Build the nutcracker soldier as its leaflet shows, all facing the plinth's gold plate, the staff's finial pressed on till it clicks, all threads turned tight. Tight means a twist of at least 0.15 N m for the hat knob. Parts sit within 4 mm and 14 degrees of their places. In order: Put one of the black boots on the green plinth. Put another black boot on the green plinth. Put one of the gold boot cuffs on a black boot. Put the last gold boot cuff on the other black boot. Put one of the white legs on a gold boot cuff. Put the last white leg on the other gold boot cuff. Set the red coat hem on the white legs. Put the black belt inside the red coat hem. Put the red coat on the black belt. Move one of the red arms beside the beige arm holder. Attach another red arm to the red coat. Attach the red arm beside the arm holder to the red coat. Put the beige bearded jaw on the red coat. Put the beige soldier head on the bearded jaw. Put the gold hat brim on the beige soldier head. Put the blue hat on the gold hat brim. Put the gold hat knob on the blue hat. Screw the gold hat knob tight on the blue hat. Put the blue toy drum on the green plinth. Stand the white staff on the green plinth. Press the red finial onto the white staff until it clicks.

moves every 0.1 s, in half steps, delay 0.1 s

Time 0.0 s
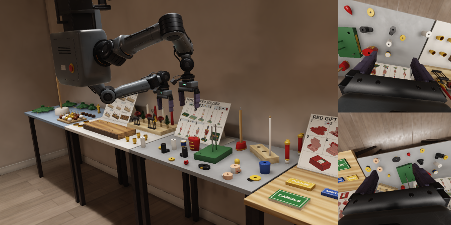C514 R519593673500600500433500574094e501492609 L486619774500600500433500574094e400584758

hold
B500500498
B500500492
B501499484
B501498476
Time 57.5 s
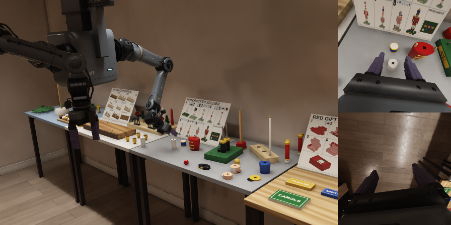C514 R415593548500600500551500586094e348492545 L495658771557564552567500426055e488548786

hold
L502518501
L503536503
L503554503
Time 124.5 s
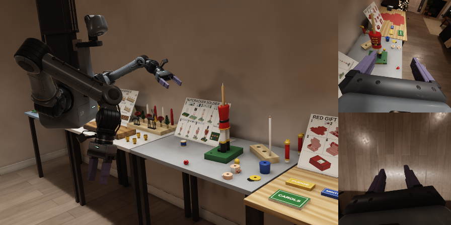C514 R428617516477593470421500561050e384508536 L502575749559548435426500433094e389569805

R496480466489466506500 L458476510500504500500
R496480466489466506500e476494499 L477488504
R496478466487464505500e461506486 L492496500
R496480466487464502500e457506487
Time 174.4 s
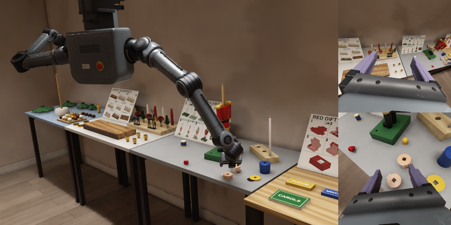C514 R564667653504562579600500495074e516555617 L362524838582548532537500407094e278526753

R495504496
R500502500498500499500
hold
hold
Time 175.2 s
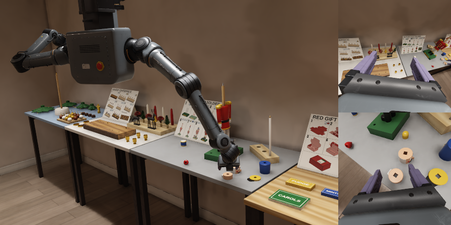C514 R561671651506564576600500492074e515556616 L362524838582548532537500407094e278526753

R500546509500498500500
R498538508
R500524504
R502512501
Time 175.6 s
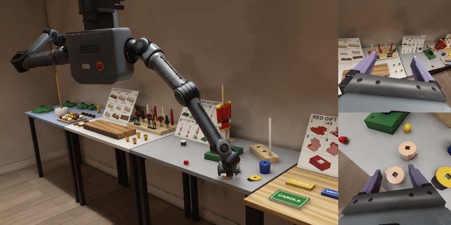C514 R561679652505564577600500493074e514566623 L362524838582548532537500407094e278526753

hold
hold
R498500499500500500460
R500500500500500500460
R500500500500500500460
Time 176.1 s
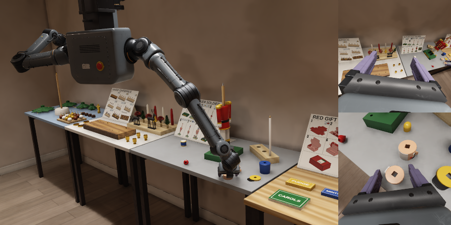C514 R561680653505564576600500493074e514568625 L362524838582548532537500407094e278526753

R500500500500500500460
R500500500500500500460
R500500500500500500490
R500500500500500500490
R500500500500500500490
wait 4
R500488500
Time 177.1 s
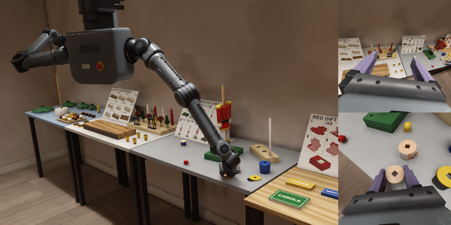C514 R561680653505564576600500493049e514568625 L362524838582548532537500407094e278526753

R500474500
R502462496
R501456494
R499458473
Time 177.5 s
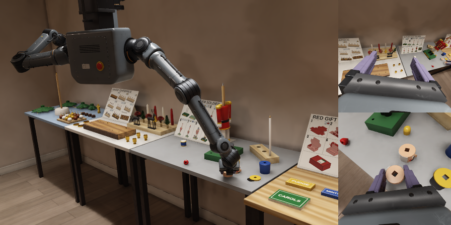C514 R561675652505565576600500493049e515562620 L362524838582548532537500407094e278526753

R499466449
R498472437
R501476441
R500484458
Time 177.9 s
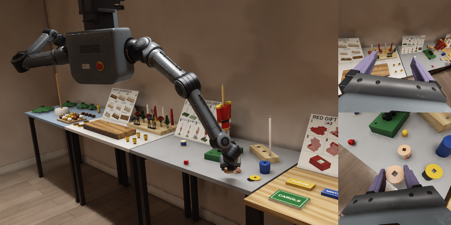C514 R561667643505564576600500493049e514555615 L362524838582548532537500407094e278526753

R500490476
R501496489
R500500496
hold
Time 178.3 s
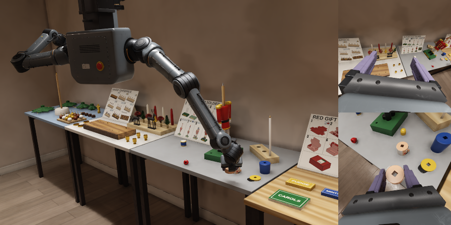C514 R561665637505564576600500493049e513555614 L362524838582548532537500407094e278526753

hold
hold
R505496503
R517490510500498500500
R534482522
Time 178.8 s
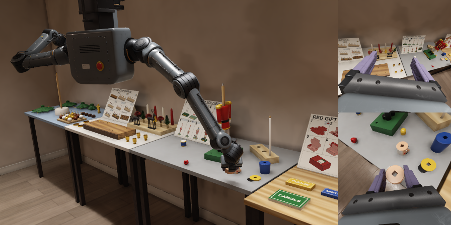C514 R562665636505564576600500493049e513555614 L362524838582548532537500407094e278526753

R549472532500496500500
R564460543500496500500
R579446554500494500500
R591432566500494500500
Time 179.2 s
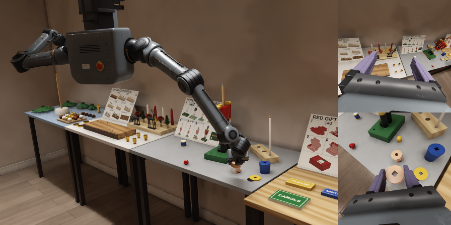C514 R572659643503564577600500496049e519551617 L362524838582548532537500407094e278526753

R600418575500494500500
R605402584500492500500
R608386592500492500500
R609368599500492500500
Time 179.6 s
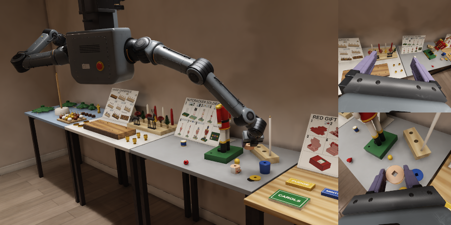C514 R593641660499564576600500501049e532540624 L362524838582548532537500407094e278526753

R602354600500494500500
R587350598500494500500
R560380576502494501500
R534424546e514470522
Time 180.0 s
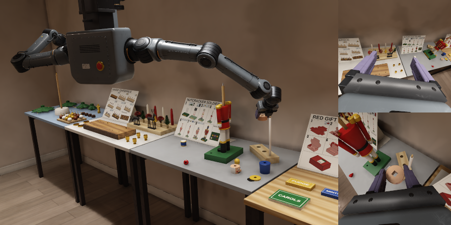C514 R613614679496565576600500505049e543524636 L362524838582548532537500407094e278526753

R518454524e506478505
R513464519e502480501
R516458523
R524424538500498500500
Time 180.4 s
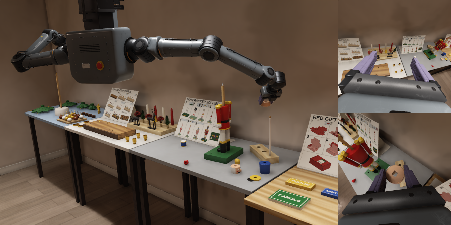C514 R621597690494564577600500507049e545518640 L362524838582548532537500407094e278526753

R533384557
R535360567498498499500
R526364563
R516386551500498500500
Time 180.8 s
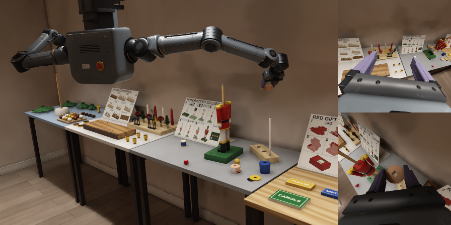C514 R627573701493565576600500508049e547507645 L362524838582548532537500407094e278526753

R508412539
R503436526
R501460516
R499484506
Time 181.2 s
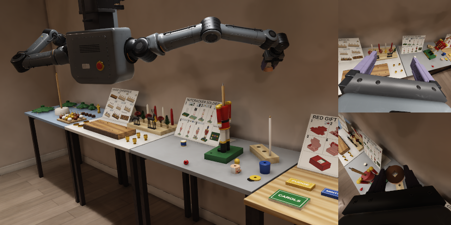C514 R629553710493565576600500509049e547498650 L362524838582548532537500407094e278526753

hold
hold
hold
hold
R487504500
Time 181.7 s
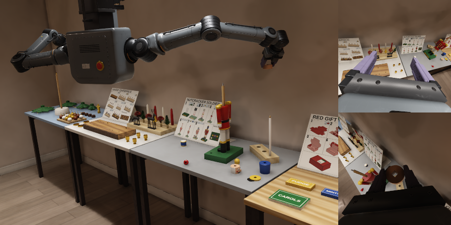C514 R629551711493565576600500509049e547497650 L362524838582548532537500407094e278526753

R469508501
R451512502
R438516500
R428518500
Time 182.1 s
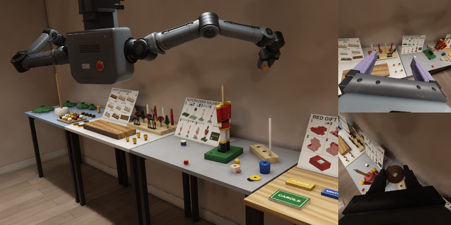C514 R623552711493565576600500509049e543492644 L362524838582548532537500407094e278526753

R414520500
R405524500
R403524499
R402524501
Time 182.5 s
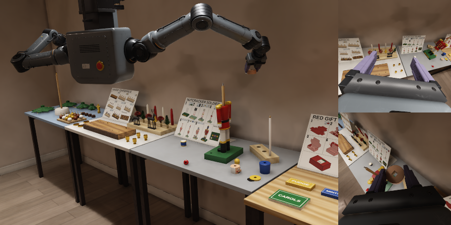C514 R605557711493565576600500509049e534483634 L362524838582548532537500407094e278526753

R402524501e459470470
R407524501e461472475
R416522501
R429516500
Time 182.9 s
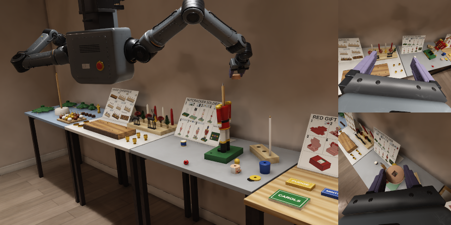C514 R586562711493564576600500509049e525475628 L362524838582548532537500407094e278526753

R451510502
R473506501502500501500
R491502500
hold
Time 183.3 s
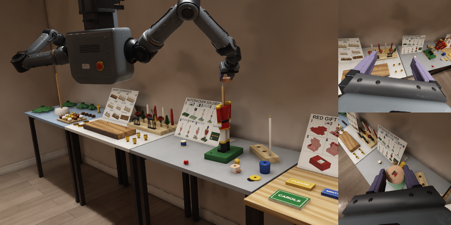C514 R572565711493564576600500509049e521472626 L362524838582548532537500407094e278526753

hold
hold
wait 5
R499502517
R497504536
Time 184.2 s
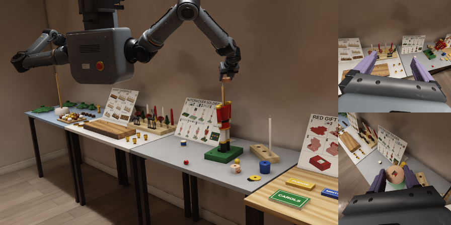C514 R572565711493564577600500509049e521472626 L362524838582548532537500407094e278526753

R495504553
R496504562498502499500
R497508554
R498510537
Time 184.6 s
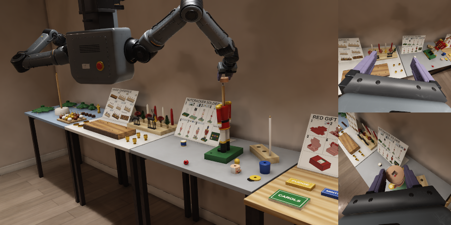C514 R571566720493564576600500509049e525474629 L362524838582548532537500407094e278526753

R501514518
R499518506
R500522500
R500522500
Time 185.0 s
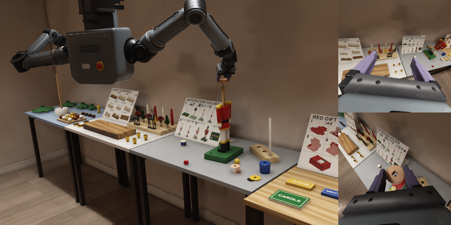C514 R571569727494565576600500508049e529477631 L362524838582548532537500407094e278526753

R500518500
R500516500
hold
hold
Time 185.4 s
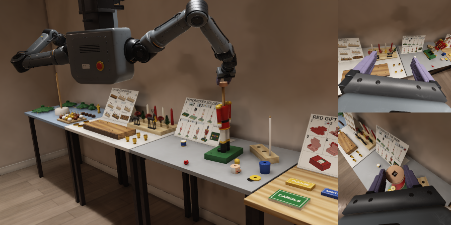C514 R571573727494565576600500508049e531480631 L362524838582548532537500407094e278526753

hold
R500518500
R500540500
R500560500
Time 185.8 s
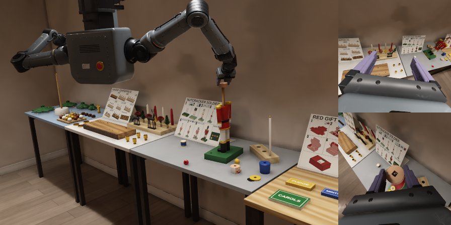C514 R571576727494565576600500508049e531481632 L362524838582548532537500407094e278526753

R500570500
R500576500
R500574500
R500562500
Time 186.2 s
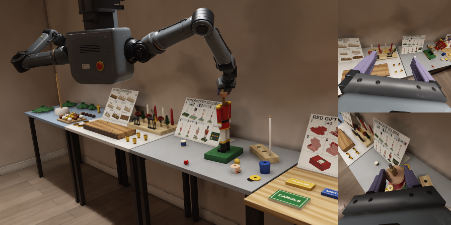C514 R571590727494565576600500508049e537491633 L362524838582548532537500407094e278526753

R501548498
R500532500
R500518500
hold
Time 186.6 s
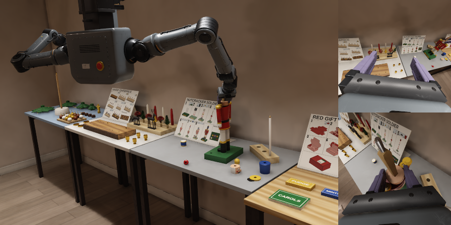C514 R571602727494565576600500508049e540499634 L362524838582548532537500407094e278526753

hold
R500502500500500500515
hold
hold
hold
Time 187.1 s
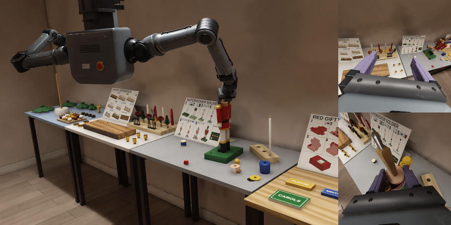C514 R571602727494564576600500508049e541500634 L362524838582548532537500407094e278526753

hold
hold
R501498498
R501488487
R502476472
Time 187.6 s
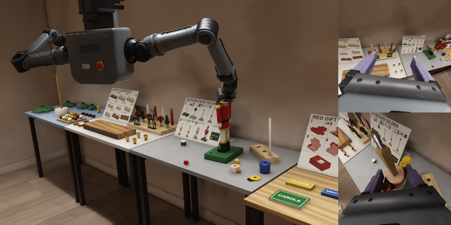C514 R571602727494564576600500508064e541500634 L362524838582548532537500407094e278526753

R504462453502502501500
R508452440502508501500
R511460443504518500500
R514474456509528500500
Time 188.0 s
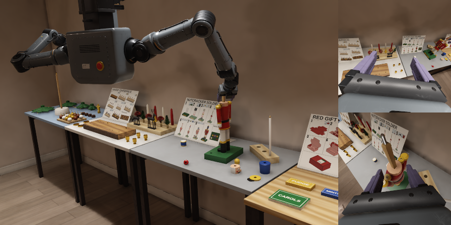C514 R571596719495564577600500507064e536489633 L362524838582548532537500407094e278526753

R515488463513534501500
R517496464511536501500
R516502466509536500500
R515508467510536498500
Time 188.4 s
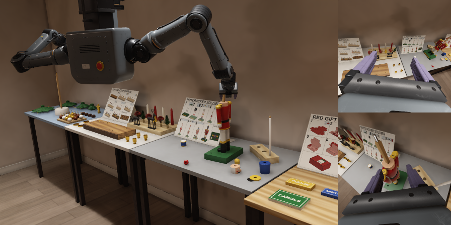C514 R575591708515558580598501481064e532485629 L362524838582548532537500407094e278526753

R513516466510534498500
R512524464507536499503
R512532464505536498500
R511538466505536498508
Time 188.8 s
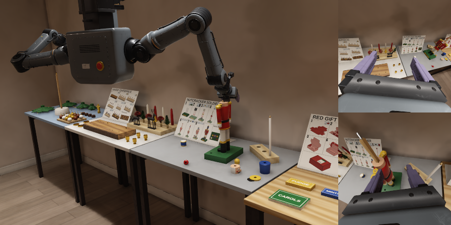C514 R578594700537553576589502455064e531488626 L362524838582548532537500407094e278526753

R510544465505538498500
R508550464503538497500
R505558465501536498500
R503564466501536498500
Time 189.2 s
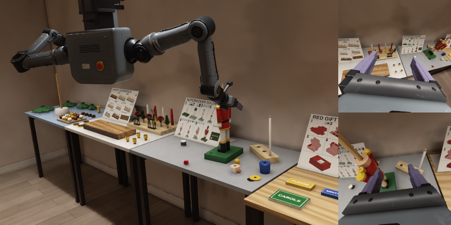C514 R581604692558550565573503432072e535498626 L362524838582548532537500407094e278526753

R503568466501538498500
R502572468500538500503
R501574470499536502500
R498574471498536504500
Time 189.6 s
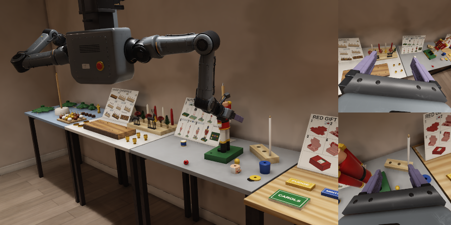C514 R581616686572549549555503416072e540514630 L362524838582548532537500407094e278526753

R496572472497538503500
R495570473497538503500
R495568478497536505500
R495566478497536505500
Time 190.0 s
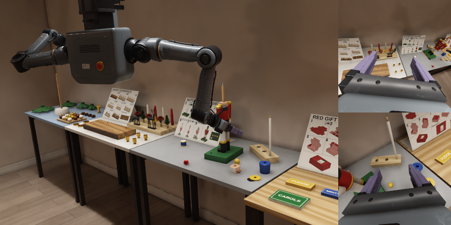C514 R581633679582551526529503404075e542530636 L362524838582548532537500407094e278526753

R495562478497538505500
R491558481498536508500
R491554482498536508500
R489550482498536508500
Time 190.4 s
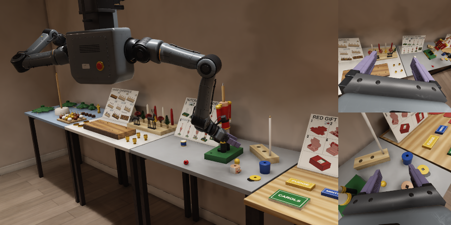C514 R579649674583556500498502400075e542539640 L362524838582548532537500407094e278526753

R488544483499536506500
R490538484501536507500
R489534486500536509500
R489530486500536509500
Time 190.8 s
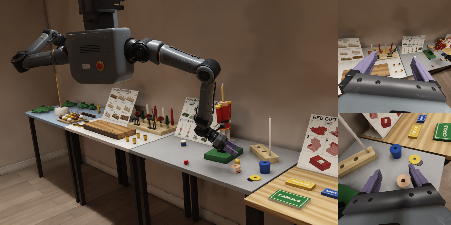C514 R577659670578559478471502404075e541545642 L362524838582548532537500407094e278526753

R489526486501534507500
R489524486501530507500
R492516490502522505500
R496510494501514503500
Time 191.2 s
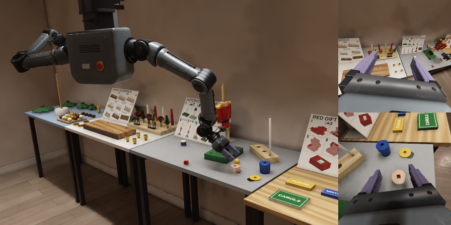C514 R575664668568563462451501413075e534557640 L362524838582548532537500407094e278526753

R499504497499508502500
hold
hold
hold
